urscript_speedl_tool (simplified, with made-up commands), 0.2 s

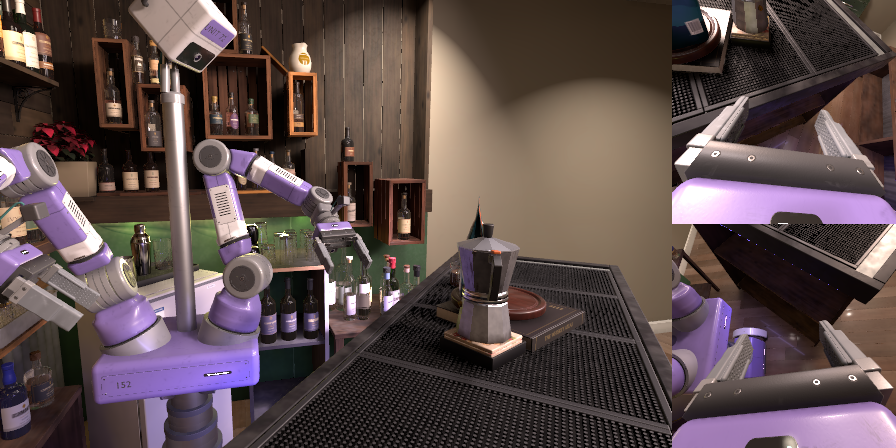R -398 215 591, 71 68 22, 32 -3 -95, 94. L 29 235 934, 37 59 -72, -89 -1 -46, 94. Camera 360, 0 15 99, 100 1 0

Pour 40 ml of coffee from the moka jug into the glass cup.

right: speedl(in_tool([-0.066, -0.003, 0.060, 0.00, 0.00, 0.00]), a=5)
right: rq_move(0)
left: speedl(in_tool([-0.072, -0.001, 0.053, 0.00, 0.00, 0.00]), a=5)
left: rq_move(0)
